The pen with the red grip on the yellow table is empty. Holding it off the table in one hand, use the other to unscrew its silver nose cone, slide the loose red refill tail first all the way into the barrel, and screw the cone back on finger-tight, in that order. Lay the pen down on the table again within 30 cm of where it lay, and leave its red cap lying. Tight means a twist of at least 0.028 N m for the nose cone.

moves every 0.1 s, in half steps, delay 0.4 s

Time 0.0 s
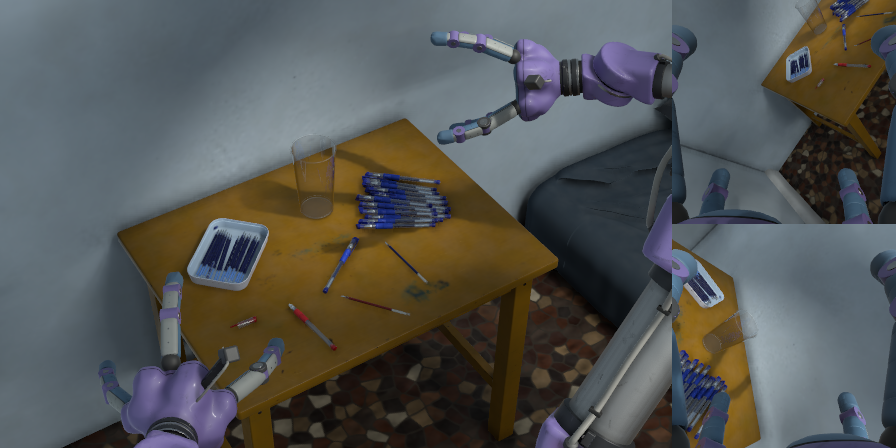C543 R540775629402516514511480597196t500390679i609500679m500609679r391500679 L446777486499535594599489505195t500610679i610500679m500390679r390500679

hold
Li503500499r497500499
Li513500495r487500495
Li523500489r477500489
Li529500483r471500483
Li523500484r477500484
Li513500490r487500490
Li506500495r494500495
Li505500496r495500496
Li503500497r497500497
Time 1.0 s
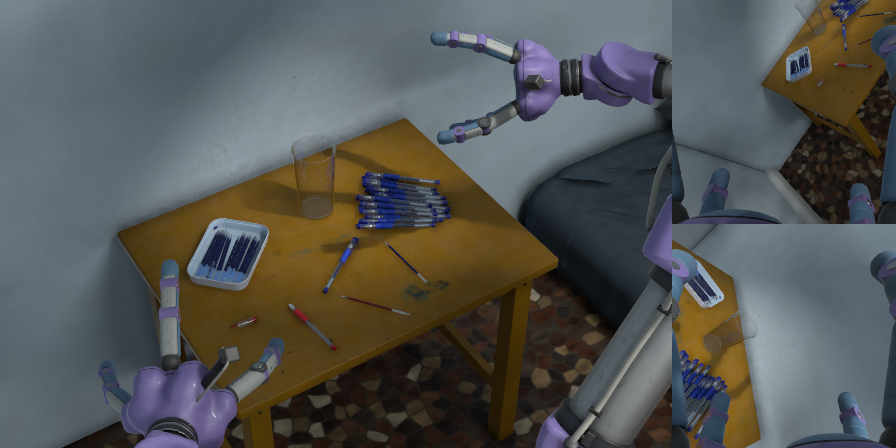C543 R540775629402516514511480597196t500390679i609500679m500609679r391500679 L446777486499535594599489505195t500610679i640500663m500390679r360500663

Ri503500499r497500499
Ri513500494r487500494
Ri523500489r477500489
Ri526500486r474500486
Ri522500486r478500486
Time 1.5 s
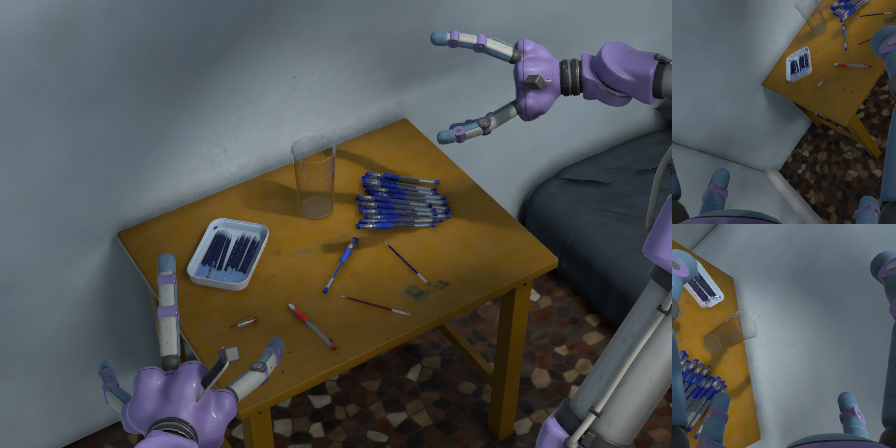C543 R540775629402516514511480597196t500390679i609500679m500609679r391500679 L446777486499535594599489505195t500610679i646500658m500390679r354500658

Ri515500489r485500489
hold
Ri504500496r496500496
Rt500501500m500499500 Lt500499500m500501500
Rt500512500m500488500 L508510511498498501500t500488500m500512500
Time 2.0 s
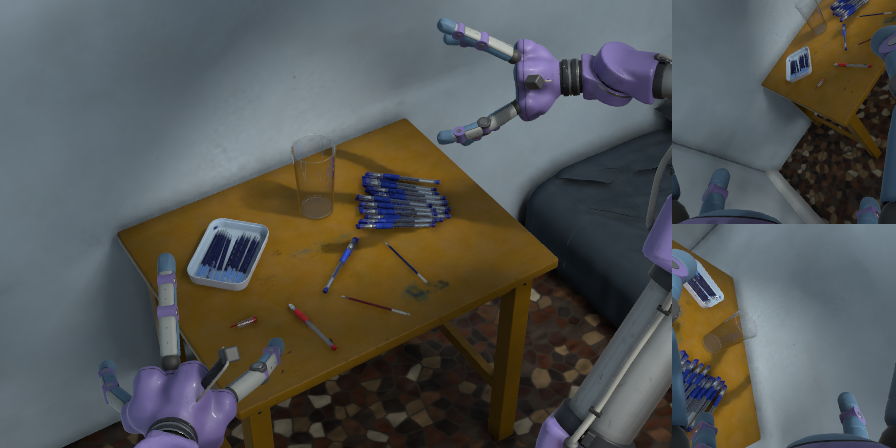C543 R540775629402516514511480597196t500390679i642500661m500609679r358500661 L446777486499535594599489505195t500610679i646500657m500390679r354500657

L522524531496496500500t500488500m500512500
Rt500510500m500489500 L531534544493494499500t500490500m500511500
Rt500506499m500490499 L533536548491492500500t500494500m500511500
Rt500505500m500489500 L535536547491492500500t500495500m500511500
Rt500506500m500489500 L534536545491492500500t500495500m500511500
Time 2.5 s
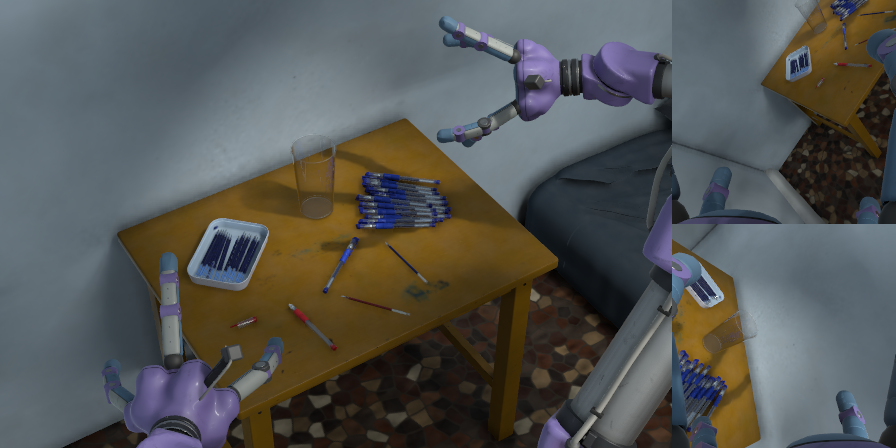C543 R540775629402516514511480597180t500400679i642500662m500599679r358500662 L448779489498536593599489507180t500600679i646500657m500400679r354500657

Rt500507500m500488500 L532536546491492500500t500494500m500511500
Rt500508500m500489500 L535536547491492500500t500493500m500511500
Rt500508500m500489500 L535536547491492500500t500492500m500511500
Rt500508500m500488500 L532536546491492500500t500492500m500511500
Rt500508500m500488500 L533536548493492499500t500492500m500512500
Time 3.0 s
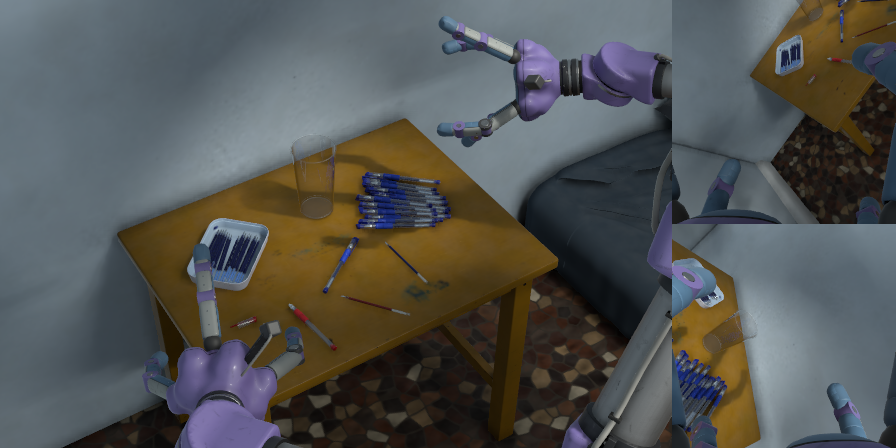C543 R540775629402516514511480597154t500410679i641500662m500584679r359500662 L456789501491543590598491515155t500591679i646500657m500416679r354500657

Rt500508500m500488500 L533536548493492499500t500492500m500512500
Rt500508500m500488500 L533536548491494500500t500492500m500512500
Rt500508500m500488500 L532536546491494500500t500492500m500512500
Rt500511500m500488500 L535536547491492500500t500490500m500512500
Rt500512500m500488500 L535536547491492500500t500489500m500513500
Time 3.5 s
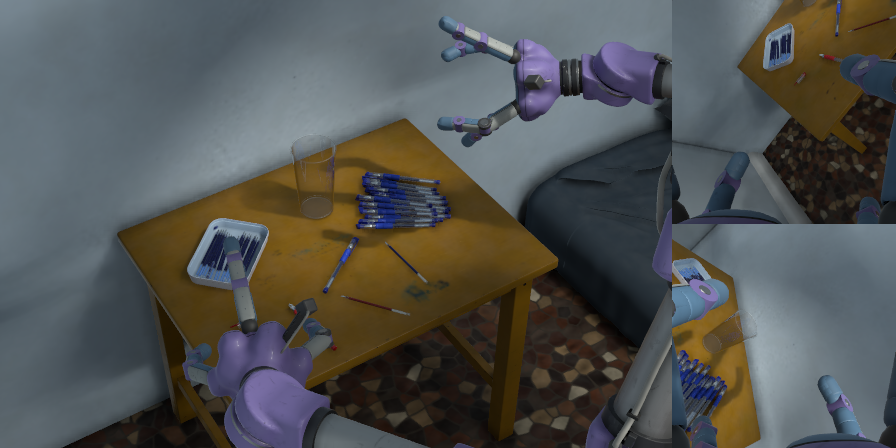C543 R540775629402516514511480597127t500422679i641500662m500568679r359500662 L464798513485549586597492522128t500579679i646500657m500431679r354500657

Rt500512500m500487496 L535536547491492500500t500488500m500513497
Rt500512500m500487491 L532536546493492499500t500488500m500513492
Rt500512500m500489489 L533536548493492499500t500487499m500512488
Rt500512498m500488488 L533536548491492500500t500487499m500512487
Rt500512493m500489492 L533536548491492500500t500487494m500511491
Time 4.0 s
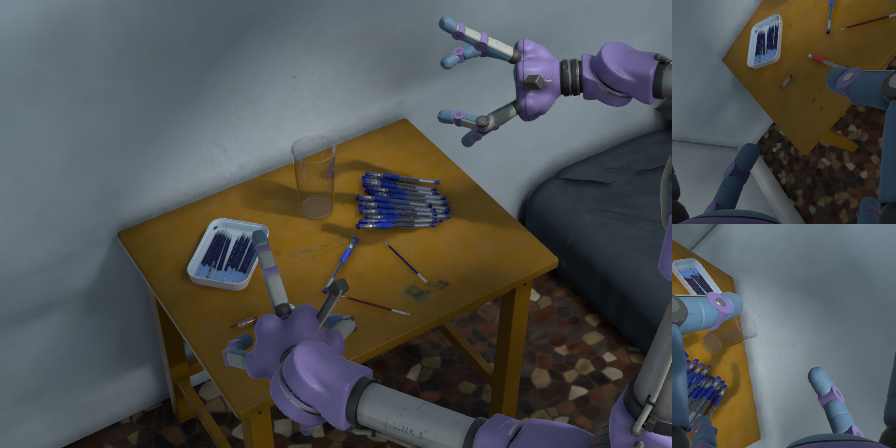C543 R540775630402516514511480597089t500439679i641500662m500548678r359500662 L474809526479556580595494529091t500562679i646500657m500452679r354500657

Rt500511489m500489495 L534536545491492500500t500488491m500511496
Rt500511489 L534538545493492499500t500489488m500507499
Rt500513490m500494499 L533536548495494498500t500489489m500506499
Rm500495500 L533536548495496498500t500490493m500506499
Rt500507497m500495500 L532536546496498497500t500492497m500505500
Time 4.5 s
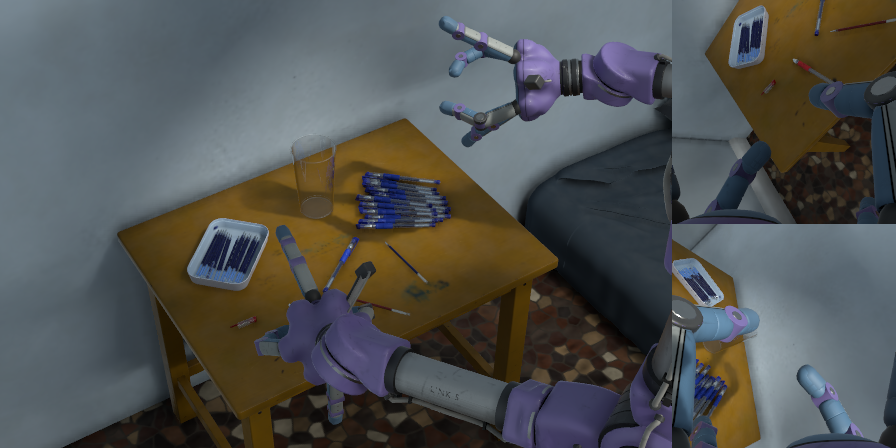C543 R540775629402516514511480597051t500459672i641500662m500529663r359500662 L482819539473562574593497537051t500541674i646500657m500470663r354500657

Rt500504500m500497500 L525528534498498496500t500495499
Rt500504500 L511512517t500496500
Rt500504500 Lt500496500
Rt500502499m500498499 Lt500499500m500501500
Rt500501500m500499500 L499500498t500496497i497500503m500506496r503500503
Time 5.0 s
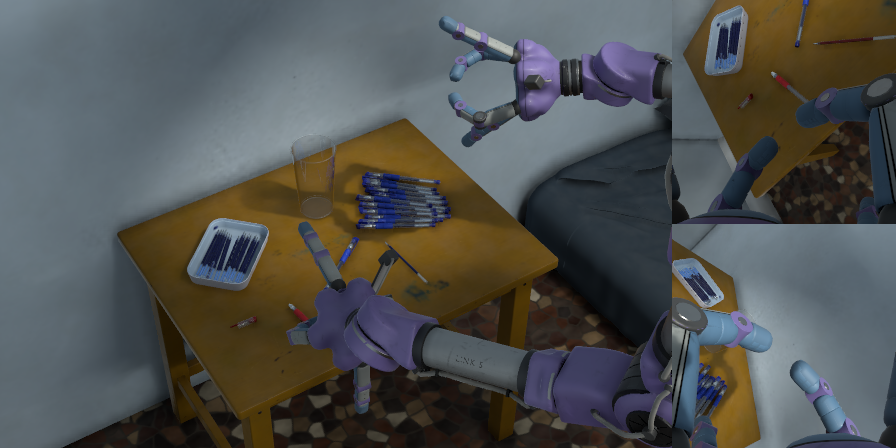C543 R540775630402516514511480597030t500472663i641500662m500522663r359500662 L490828550472565571592497540030t500528663i646500657m500478663r354500657

Rt500503498i504500497m500495497r496500497 L499510503t500498499i499500501m500504498r501500501
Rt500507496i500500499m500489493r500500499 L496522509t500494497i494500505m500508495r506500505
Rt500500501i504500496m500501500r496500496 L494532515500502500500t500492496i493500506m500510493r507500506
Rt500502499i500500499m500498499r500500499 L494534515497502499500t500500502i502500498m500495503r498500498
Rt500498503i504500497m500507505r496500497 L496534514
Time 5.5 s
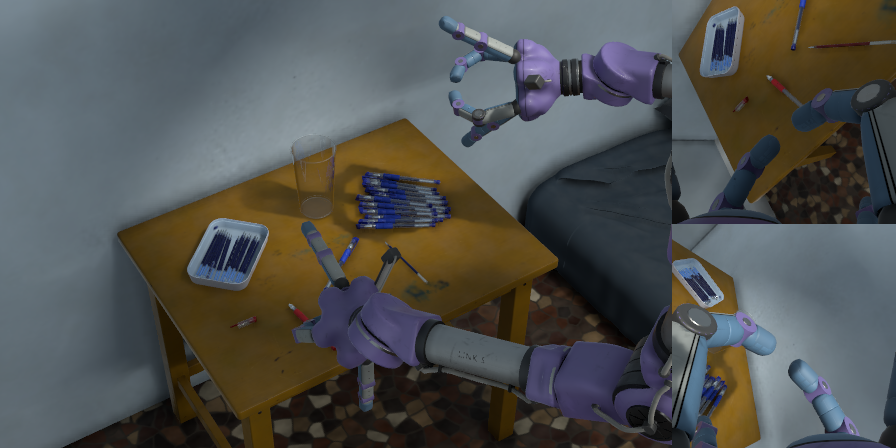C543 R540775629402516514511480597024t500477662i641500662m500520662r359500662 L490829551472565570592496540021t500523661i646500658m500482661r354500658

L494532515
L496534514m500496502
Rm500502501 L496534514501500502500
L496534514
L494534515
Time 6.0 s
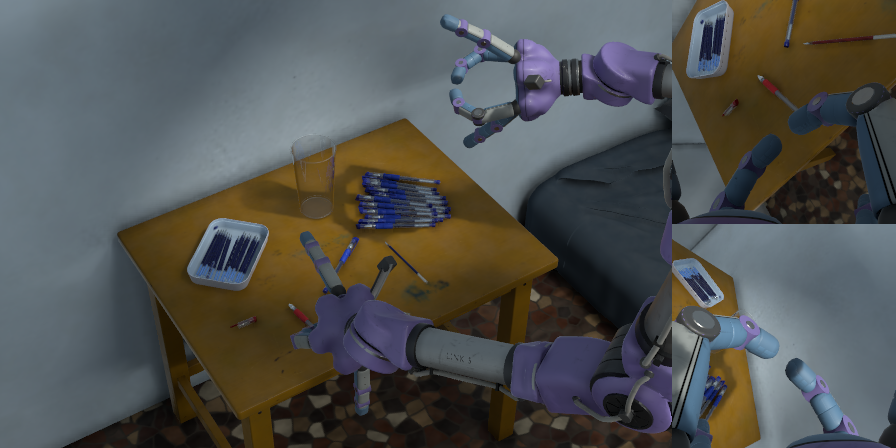C543 R540775629402516514511480597020t500479663i646500657m500519662r354500657 L489838555473566570592496539020t500520663i645500658m500481662r355500658

L494524510
hold
L502502499
hold
hold
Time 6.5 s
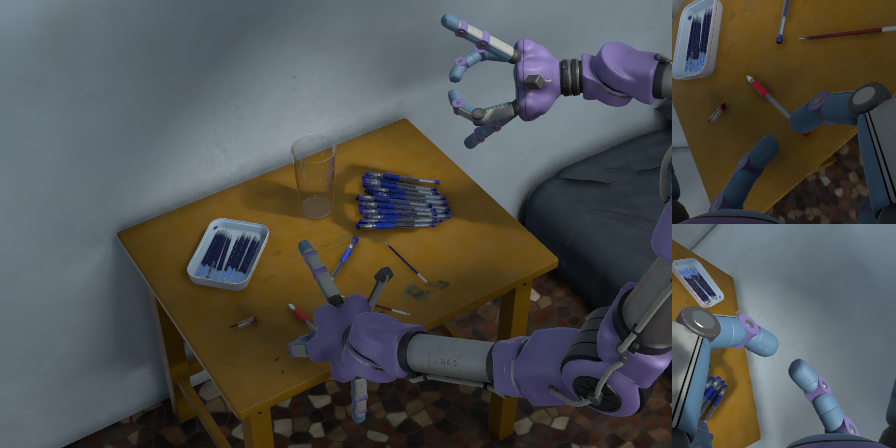C543 R540775630402516514511480597022t500479663i646500657m500521663r354500657 L487847559472565570592497539022t500521663i646500658m500479663r354500658

hold
L499510503
L499520503498498501500
L497522504
L500522504496498502500
L498522505496498502500
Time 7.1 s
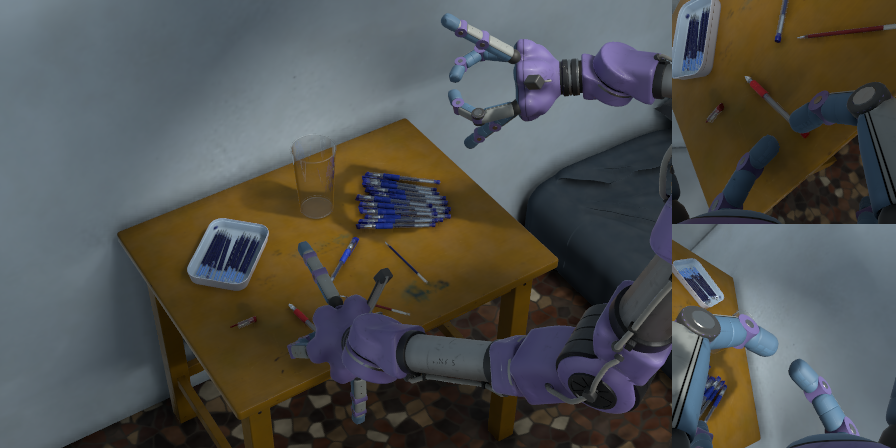C543 R540775629402516514511480597022t500479663i646500657m500521663r354500657 L488848559472566570592497539022t500521663i646500658m500479663r354500658

L500520504
L501514502498498501500
hold
hold
hold
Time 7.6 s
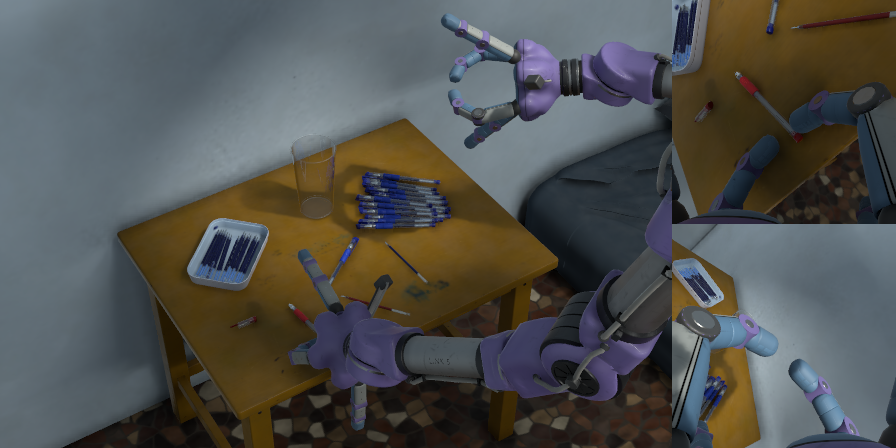C543 R540775630402516514511480597022t500479663i646500657m500521663r354500657 L487854560470567568591499541022t500521663i646500658m500479663r354500658

L500502500
L500504500
L500506500
L500506500
L500506500
L500506500
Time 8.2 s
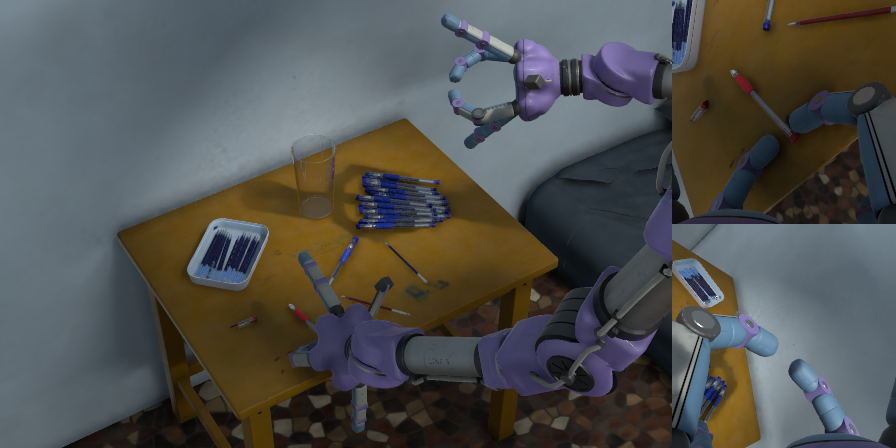C543 R540775629402516514511480597022t500479663i646500657m500521663r354500657 L487855560470567568591499542022t500521663i646500658m500479663r354500658

L500500500
hold
hold
hold
hold
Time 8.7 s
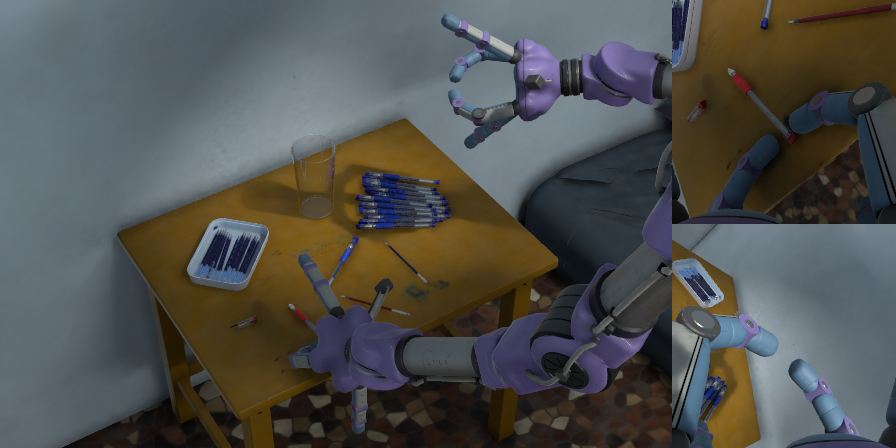C543 R540775629402516514511480597022t500479663i646500657m500521663r354500657 L487855560469567568591499542021t500520662i646500658m501480662r354500658

hold
Lt500495500m500505500
hold
Lt500495500m500505500
Lt500495500m500505500
Lt500495500m500505500
Lt500495500m499505500
Lt500495500m499505500
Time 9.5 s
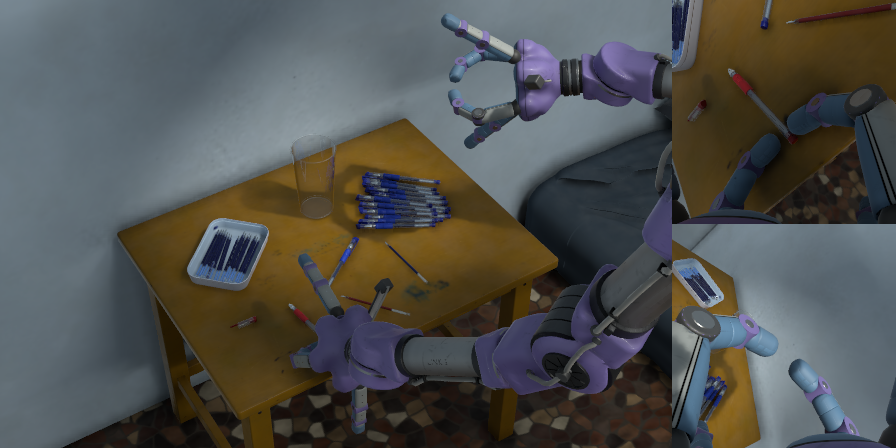C543 R540775629402516514511480597022t500479663i646500657m500521663r354500657 L487855560470567568591499541013t500516663i646500658m500483663r354500658

Lt500500499m499501499
Lt500499498i497500503m499504496r503500503
Lt500498497i492500506m499506495r508500506
Lm500504496
Lt500499500i492500506m500502499r508500506
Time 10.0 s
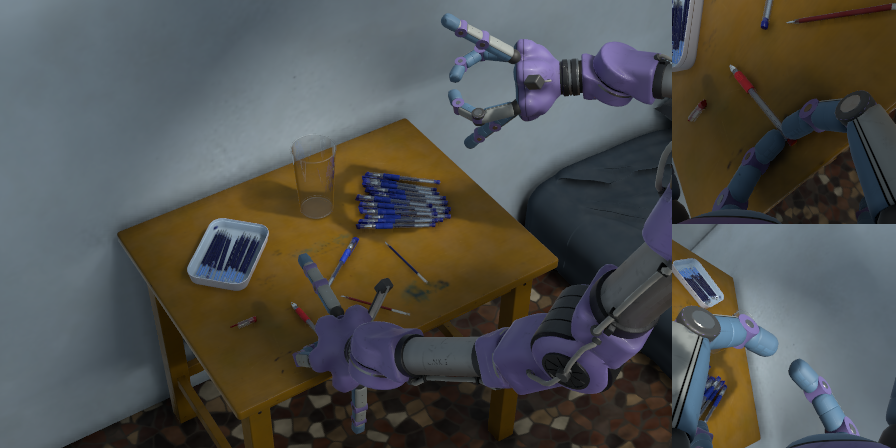C543 R540775629402516514511480597022t500479663i646500657m500521663r354500657 L487855560469567568591499542003t500511663i646500658m501488664r354500658

Li493500505r507500505
hold
Li495500504r505500504
hold
hold
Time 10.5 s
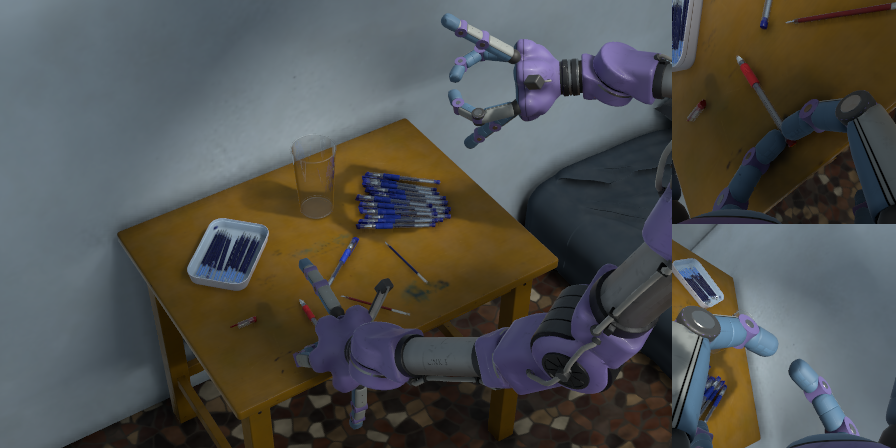C543 R540775629402516514511480597022t500479663i646500657m500521663r354500657 L487855560470567568591499541002t500511662i637500665m500489662r363500665

L500496500t500498499i499500500m500504498r501500500
L499492498t500497498i497500502m500505497r503500502
L500490500t500496497i494500504m500506496r506500504
L500490500502502499500i492500505r508500505
L500484500
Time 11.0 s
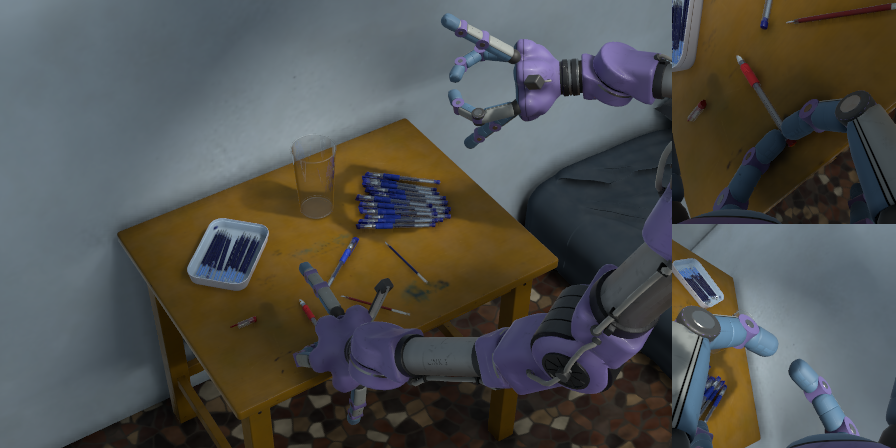C543 R540775629402516514511480597022t500479663i646500657m500521663r354500657 L487855560470567568591499541002t500511662i631500669m500489663r369500669

L499476498504502500500
L500470500504504498500i496500502r504500502
L500468500503504496500
L498464501504504498500i497500501m500507495r503500501
L502468499504502500500i497500501m500506496r503500501
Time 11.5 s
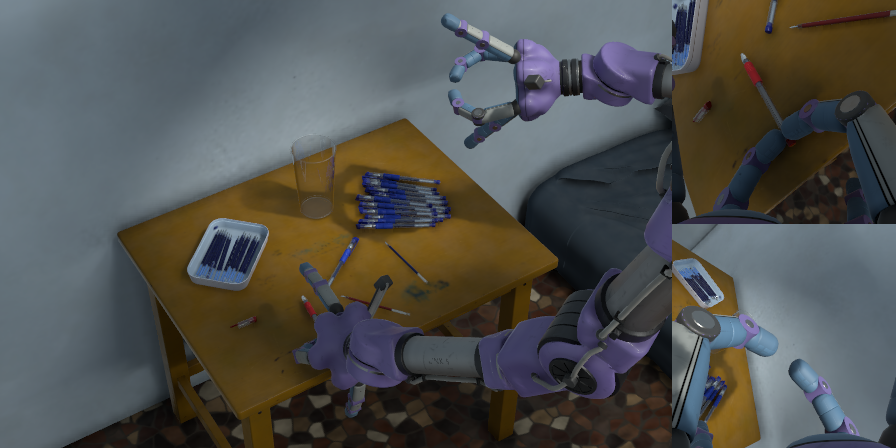C543 R540775629402516514511480597022t500479663i646500657m500521663r354500657 L487853560470567568591499541002t500511662i623500674m501489663r377500674

L499478498504502500500i497500501r503500501
L500492500i497500501r503500501
hold
hold
R487512477488492500500 L497478495501512506500
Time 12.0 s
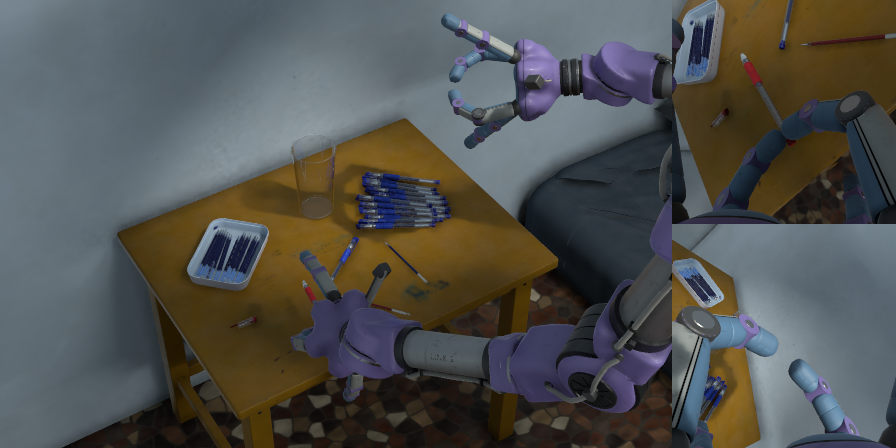C543 R540775629402516514511480597022t500479663i646500657m500521663r354500657 L487844560473565571592496538002t500511662i619500676m501489663r381500676

R475526454477484499500 L496458489501526511500
R467530445470480499500 L498450483504532511500
R470532446470478496500 L499450485504532511500t500495496m500508494
R470530446470478496500 L496454484505532513500t500494495m500509493
R470532446469478494500 L496456484507532512500t500493495m500511492
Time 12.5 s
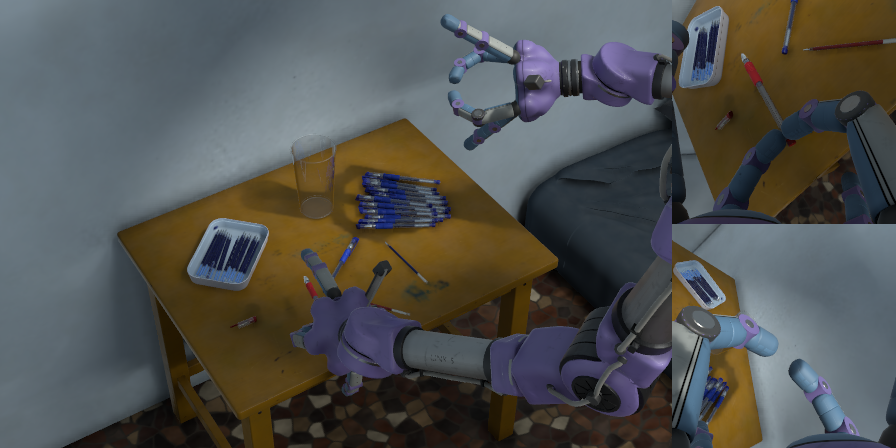C543 R538777626402517510507486599022t500479663i646500657m500521663r354500657 L487840559476563574595498532002t500511662i616500677m501489663r384500677

R467532445470478491500 L496460484507532512500t500492494m500512491
R468530447472480490500 L497464486508532514500t500491493m500513489
R468530447472480490500 L497470486509530513500
R468530447472480490500 L497472486509530513500
R467530445471480489500 L494474485510530515500
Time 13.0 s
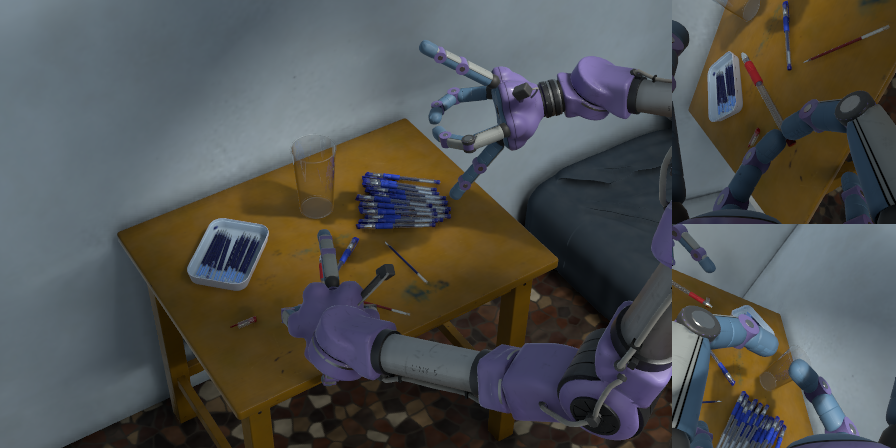C543 R531784612403519488490511599022t500479663i646500657m500521663r354500657 L487828556490559580599508507001t500510662i616500677m501489663r384500677

R467530445473480488500 L497476486510528515500
R468530447474478487500 L497482486511528512500
R468530447473478485500 L497484486512528514500
R468530447474480482500 L496490484512528514500
R467530445476480481500 L497492486515528515500
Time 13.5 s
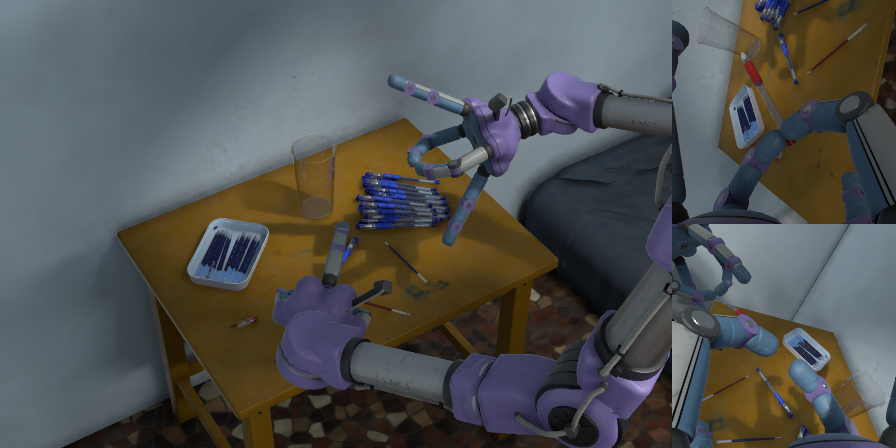C543 R522793595409521464474540588022t500479663i646500657m500521663r354500657 L487819552507552585595524478001t500510662i616500677m501489663r384500677

R466530446476480481500 L495496487515526515500
R466530446476480481500 L497498486515526515500
R468532447478480480500 L497500486515526515500
R470530450480482481500 L498500488514524513500
R480516468489488488500 L497500490509514509500
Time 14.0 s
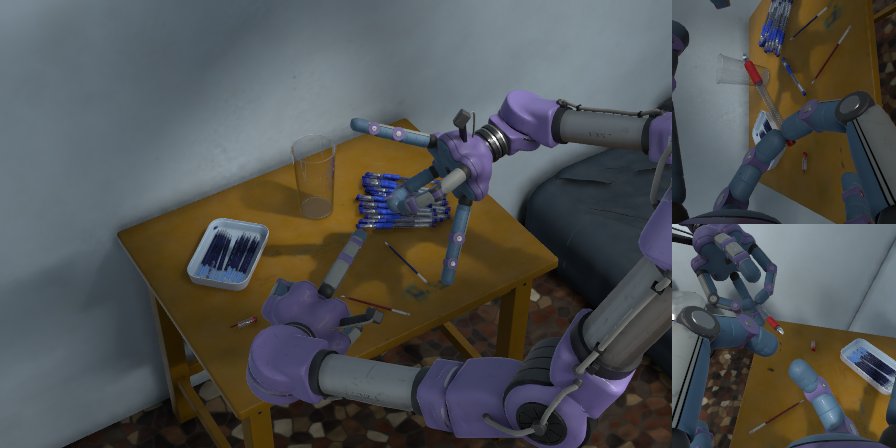C543 R514802579421522442467564570022t500479663i646500657m500521663r354500657 L486816548522543587582540460001t500510662i616500677m501489663r384500677

hold
Lt500493494m500512491
L501500502t500495497i499500501m500507495r501500501
R500500500 Lt500496497m500506496
Lr501500500
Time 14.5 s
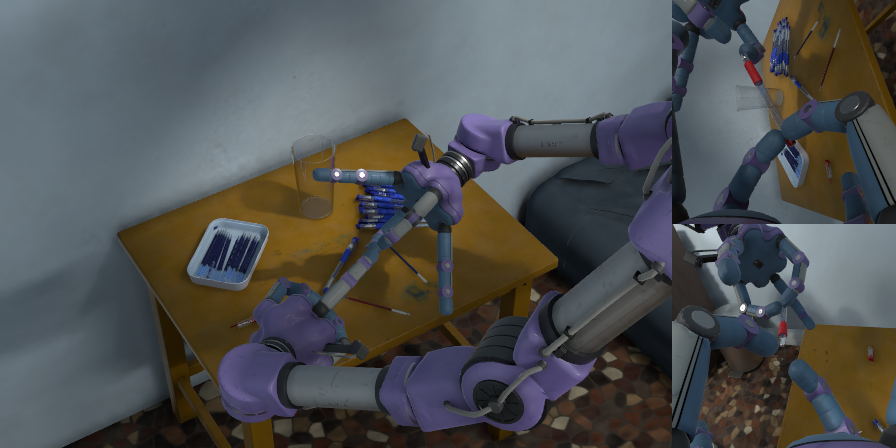C543 R507808567433521429468579553022t500479663i646500657m500521663r354500657 L486815545533537587569553451001t500510662i616500677m501489663r384500677

hold
Li500500499r499500499
hold
hold
R499504494500504500500
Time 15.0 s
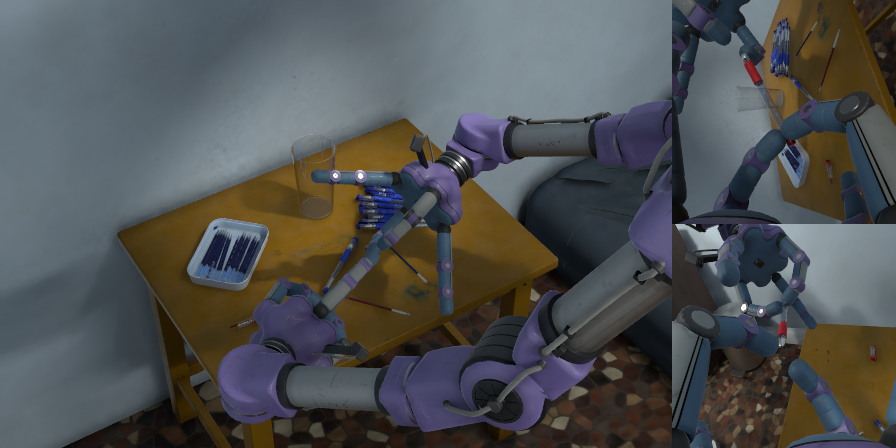C543 R507808567434522428468578553022t500479663i646500657m500521663r354500657 L486815545533537587569553451001t500510663i615500678m501489663r386500678

R495506487500508500500
R487506480500508500500
R480506477
R479506479
R482506485
R487504489
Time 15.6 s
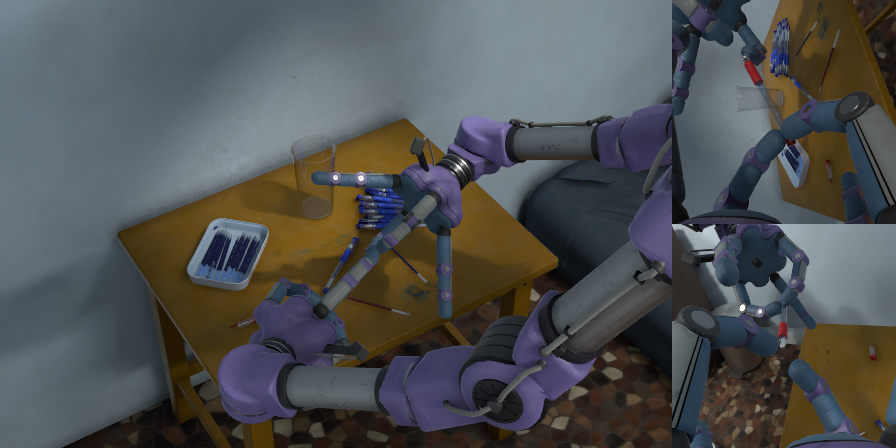C543 R507809566432522430470578554022t500479663i646500657m500521663r354500657 L486815545533537587569553451001t500510663i615500677m501489663r385500677

R491502491
hold
R499502498
Rt500505500m500495500
hold
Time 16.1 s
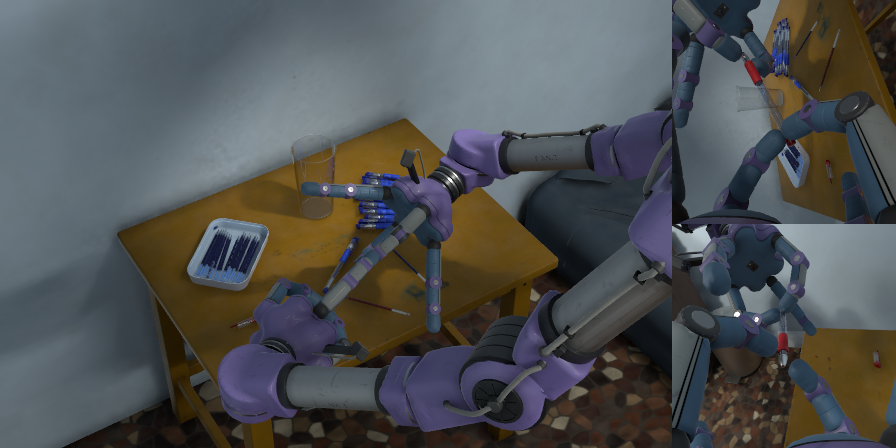C543 R502810561431522431471578555022t500479663i646500657m500521663r354500657 L486815545533537587569553451001t500510663i615500677m501489663r385500677

Rt500505500m500495500
Rt500505500m500494500
Rt500505500m500494500
Rt500505500m500494500
Rt500501499m500498498
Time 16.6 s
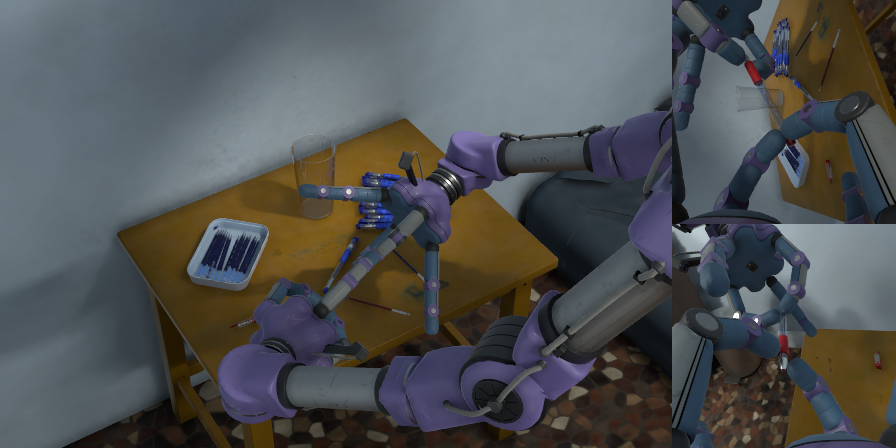C543 R502810561431522431471578555014t500483663i646500657m500517663r354500657 L486815545533537587569553451001t500510663i615500677m501489663r385500677

Rt500502497i498500501m500496496r502500501
Rt500503496i494500505m500494494r506500505
Ri493500506m500495496r507500506
Ri492500506m500495497r508500506
Ri492500506r508500506
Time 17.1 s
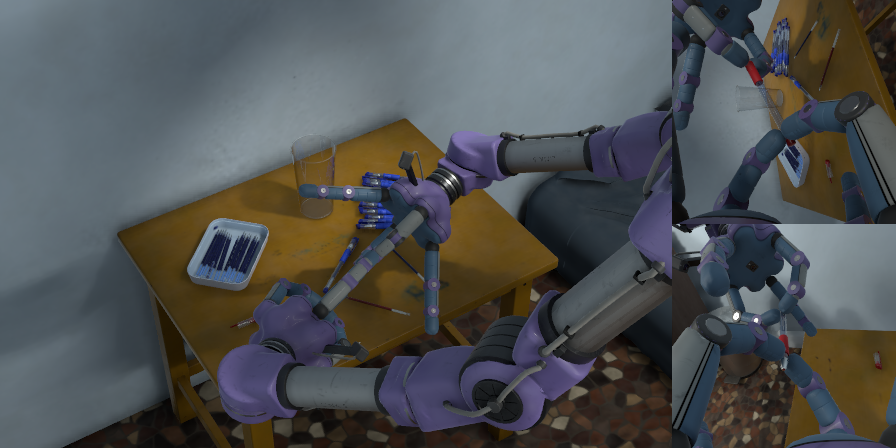C543 R502810561431522431471578555006t500487663i645500658m500512663r355500658 L486815545533537587569553451001t500510663i615500677m501489663r385500677

Ri492500506r508500506
Rt500504498i492500505m500494496r508500505
Rt500507496i492500505m500490493r508500505
Rt500508495i493500504m500488492r507500504
Ri492500505m500488491r508500505
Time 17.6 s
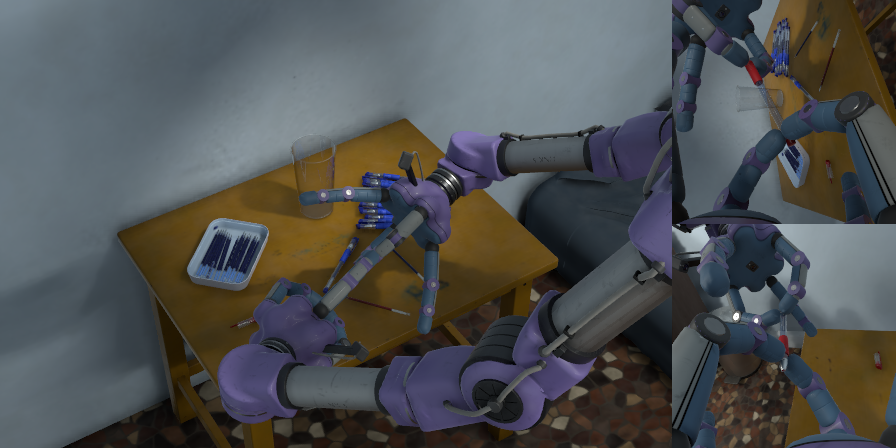C543 R502810561431522431471578555005t500487662i634500667m500512663r366500667 L486815545533537587569553451001t500510663i615500677m501489663r385500677

Ri492500504r508500504
Rt500508494
Ri496500502r504500502
Ri496500502r504500502 Lt500497498m500505497
Lt500499499m500502499
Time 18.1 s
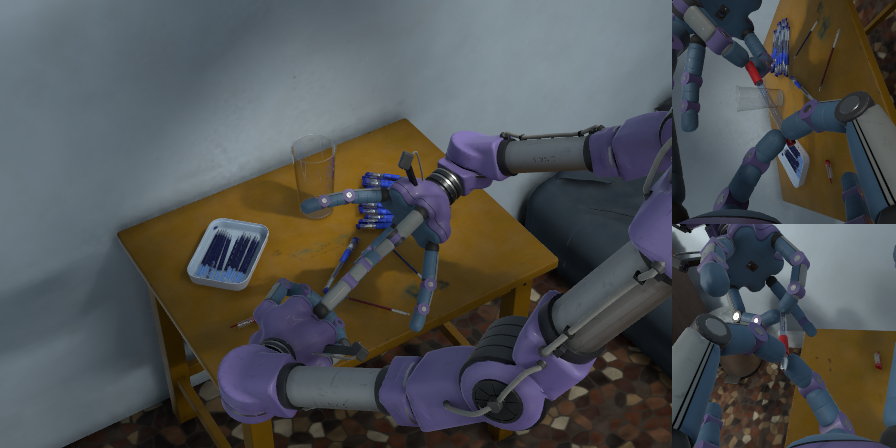C543 R502810561431522431471578555004t500488663i624500674m500512663r376500674 L486815545533537587569553451001t500510663i615500677m501489663r385500677

Lt500501500m500499500
Lt500503500m500496500
Lt500506500m500494500
Lt500510500i514500493m500490500r486500493
Li517500491r479500489
Li521500488r483500490
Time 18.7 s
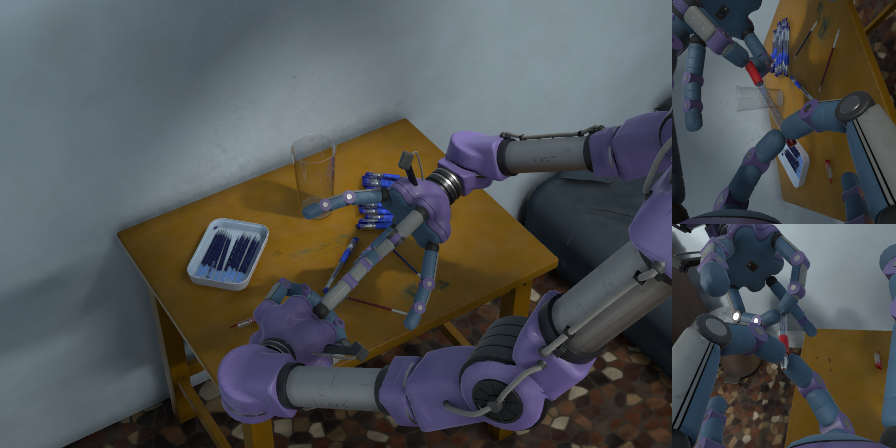C543 R502810561431522431471578555004t500488663i616500677m500512663r384500677 L486815545533537587569553451003t500511663i615500677m501488663r385500677

Li514500491m499498500r484500489
Li512500492r488500491
Li509500493
Li506500495r496500496
hold
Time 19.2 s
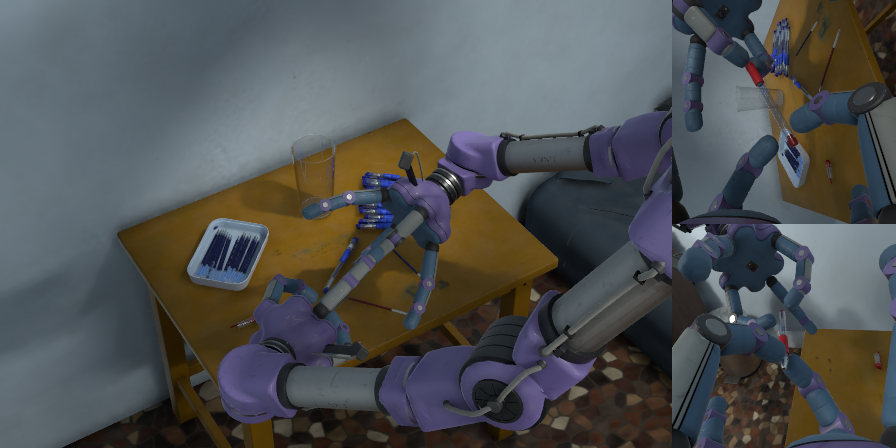C543 R502810561431522431471578555004t500488663i616500677m500512663r384500677 L486815545533537587569553451023t500521663i636500665m500479663r364500666

Li504500497r497500497
Lr497500497
Li503500497r497500497
L496496489i501500499r497500497
L492490477r497500497
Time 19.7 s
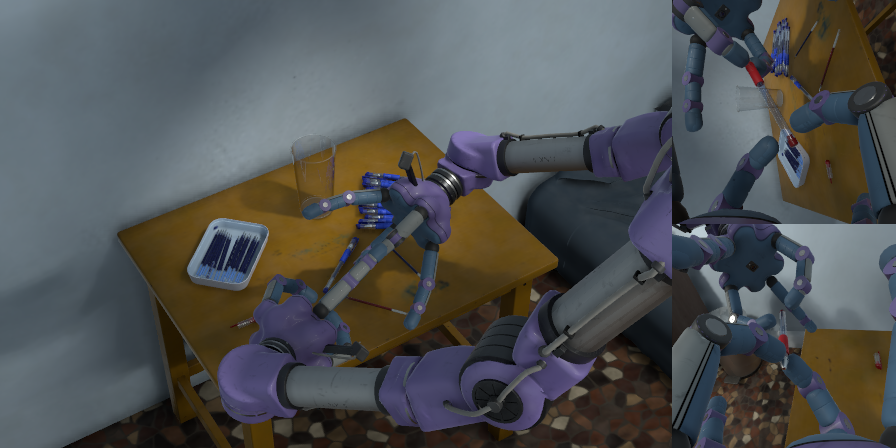C543 R502810561431522431471578555004t500488663i616500677m500512663r384500677 L486815545533537587569553451023t500521663i643500660m500479663r358500661

L489488472r497500497
L489488472
L488488470r497500497
L490488474r497500497
L494494485r497500497
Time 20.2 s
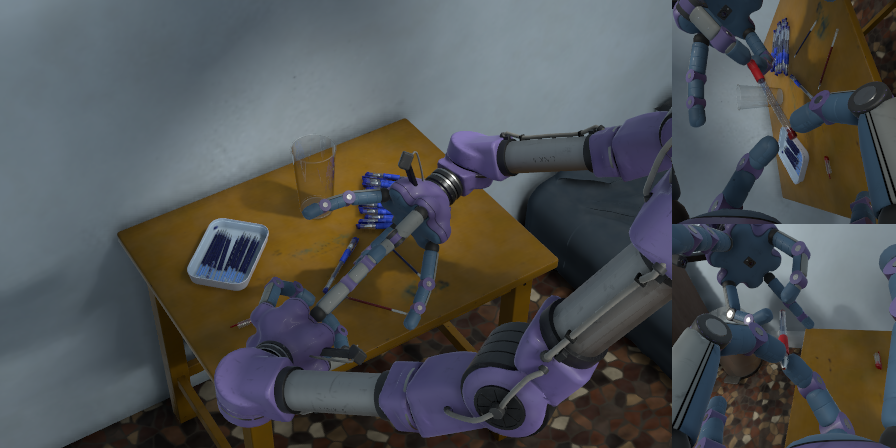C543 R502810561431522431471578555004t500488663i616500677m500512663r384500677 L485814542533537587569553451023t500521663i646500657m500479663r359500662

hold
hold
L500500500
Lr494500495
hold
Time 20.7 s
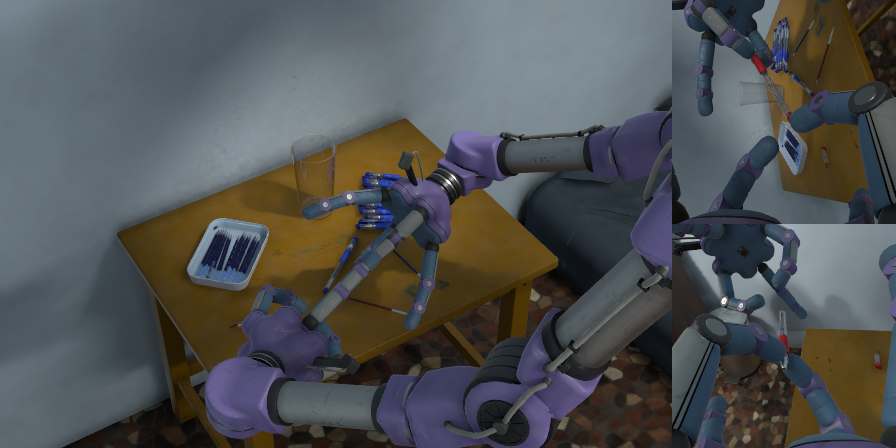C543 R502810561431522431471578555004t500488663i616500677m500512663r384500677 L483812536533537587569553451023t500521663i646500657m500479663r363500665

hold
L499500498r495500496
Lr495500496
Lr495500496
Lr496500496
hold
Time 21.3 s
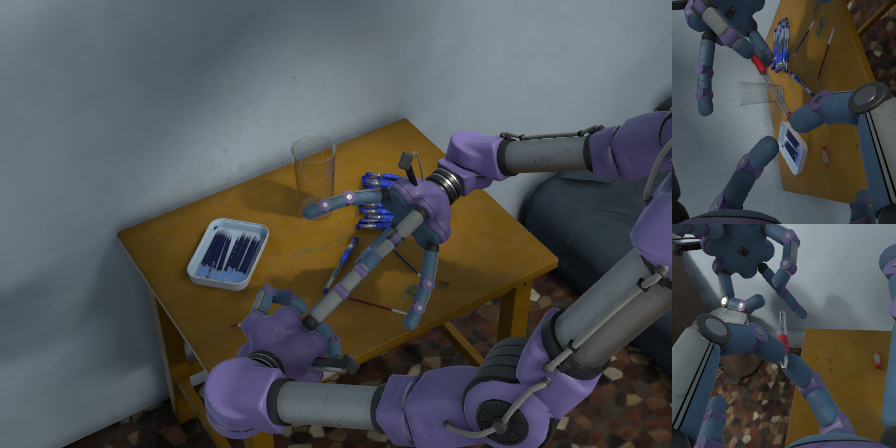C543 R502810561431522431471578555004t500488663i616500677m500512663r384500677 L483812536533537587569553451023t500521663i646500657m500479663r360500663

Lt500504503i498500501m500496503r500500499
Lt500523514i490500508m500477514r509500507
Lt500554520i478500515m500452519r522500515
Lt500569514i470500518m500431514r530500518
Lt500562502i473500514m500437503r527500514
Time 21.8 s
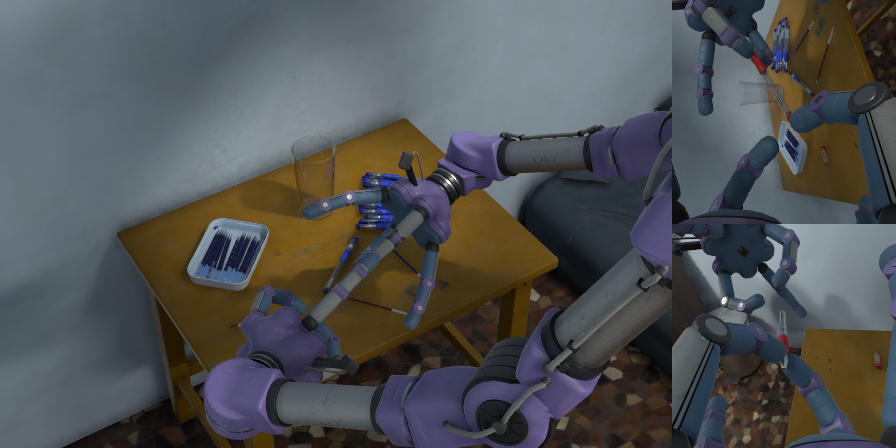C543 R502810561431522431471578555004t500488663i616500677m500512663r384500677 L483812536533537587569553451023t500521663i646500657m500479663r355500658

Lt500538495m500456496r516500507
Lt500517496
Lr502500501
hold
hold
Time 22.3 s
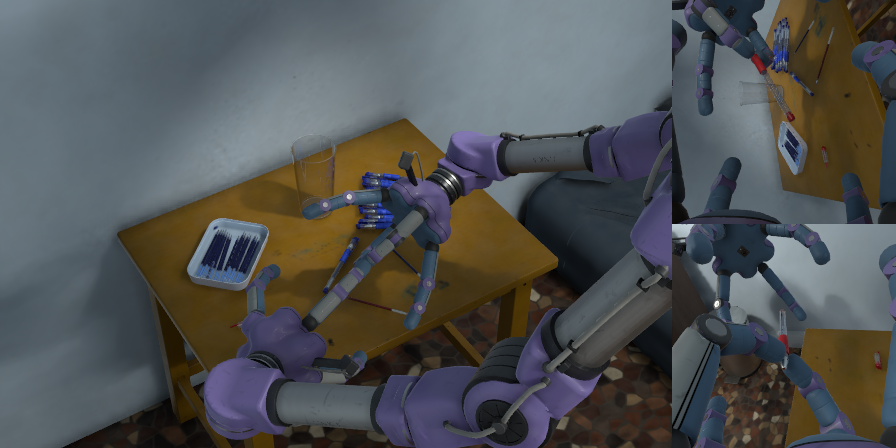C543 R502810561431522431471578555004t500488663i616500677m500512663r384500677 L483812536533537587569553451186t500605680i612500678m500399681r388500678

R506496506500498500500 L504498500504500498500t500486500i487500500m500512500r512500500
R510492510500496500500 L509496500505500497500
R514492513 L513498499505500497500t500489500i489500500m500511500r511500500
R513492511499496498500 L513496499507500496500t500494500i489500500m500511500r511500500
R513492511 L513496499507500496500t500495500i488500500m500511500r511500500
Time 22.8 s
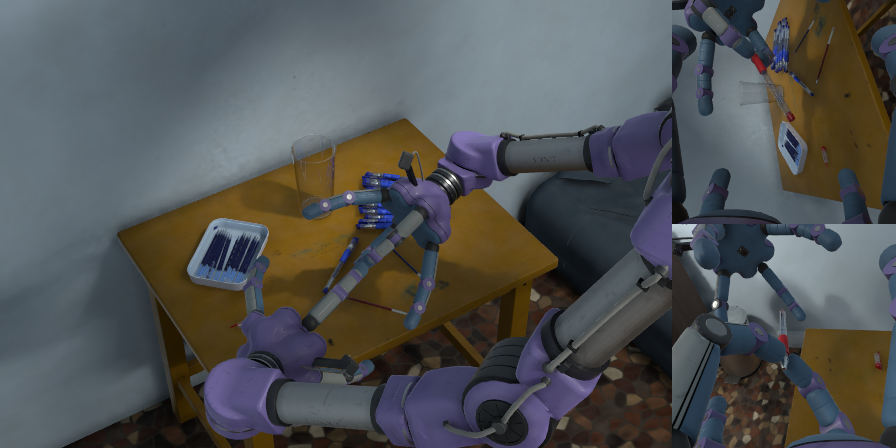C543 R502810561431522431471578555004t500488663i616500677m500512663r384500677 L483811536533536587569553452193t500607679i607500679m500394679r393500679

R511490512500496500500 L511496499507500496500t500495500i488500500m500511500r511500500
R513492511498496501500 L512496498507500496500t500494500i489500500m500511500r511500500
R511492512497496499500 L512496498507498496500t500493500i488500500m500511500r511500500
R511492512499496498500 L513496499505498497500t500492500i488500500m500512500r511500500
R511490512 L513496499505500497500t500491500i488500500m500512500r511500500
